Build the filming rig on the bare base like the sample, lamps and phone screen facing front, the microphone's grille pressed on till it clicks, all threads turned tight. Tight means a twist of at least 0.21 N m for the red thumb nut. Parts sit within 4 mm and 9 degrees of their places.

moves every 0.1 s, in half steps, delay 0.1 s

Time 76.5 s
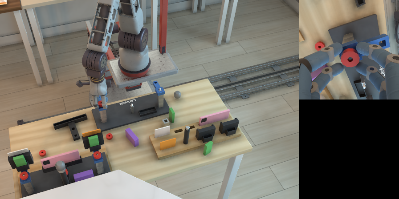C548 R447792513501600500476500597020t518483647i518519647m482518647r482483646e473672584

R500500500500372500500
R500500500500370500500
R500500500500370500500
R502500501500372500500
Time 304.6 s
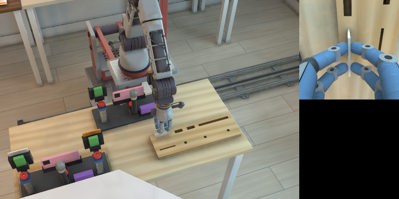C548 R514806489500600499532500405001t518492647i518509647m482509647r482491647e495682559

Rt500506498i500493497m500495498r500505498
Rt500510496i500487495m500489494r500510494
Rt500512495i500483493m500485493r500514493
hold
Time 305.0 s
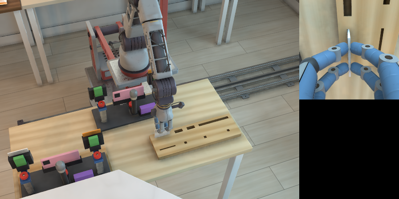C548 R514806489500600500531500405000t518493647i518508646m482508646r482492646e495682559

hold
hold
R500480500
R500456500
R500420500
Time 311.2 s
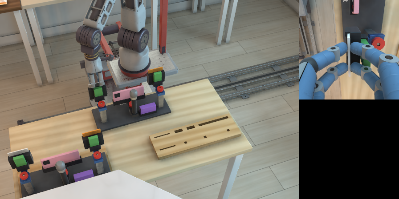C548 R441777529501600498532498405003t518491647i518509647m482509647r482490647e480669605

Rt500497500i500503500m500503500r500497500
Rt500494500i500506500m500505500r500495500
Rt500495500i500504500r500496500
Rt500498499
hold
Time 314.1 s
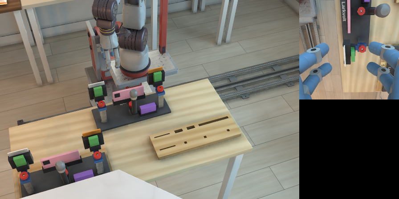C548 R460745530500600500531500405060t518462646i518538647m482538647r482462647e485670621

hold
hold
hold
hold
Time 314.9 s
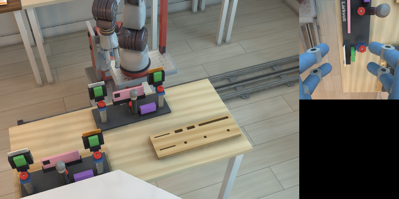C548 R460745530500600500531500405060t518462646i518538647m482538647r482462647e485670621

done
